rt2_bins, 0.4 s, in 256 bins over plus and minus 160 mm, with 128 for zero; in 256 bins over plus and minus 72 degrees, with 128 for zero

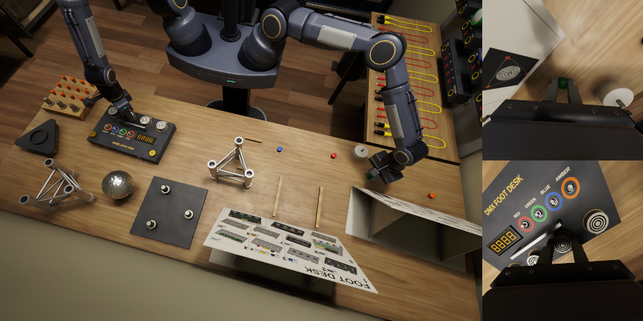R 392 -318 57, 1 -1 -100, -55 -83 0, 34. L 379 690 16, -1 0 -100, -81 -59 0, 18. Base. Camera 811 242 858, -39 -7 -92, -25 97 3

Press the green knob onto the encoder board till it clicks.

0 128 128 129 128 128 128 152 128 128 129 128 128 128 254 128 128 128
